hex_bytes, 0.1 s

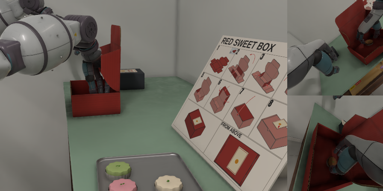R -156 261 1053, 15 99 -5, 21 2 98, 55, tips 22 20 153, 30 96 155, 5 93 154. L -303 145 1292, 17 99 1, -99 17 -3, 24, tips 21 -36 153, 30 -80 154, 5 -80 154. Base. Camera 318, 0 25 97, 100 0 0

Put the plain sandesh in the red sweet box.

88279F7528008008008BA80180F8058037F47FE800800800800800800800800800CC3800800800800800800800800800800800800
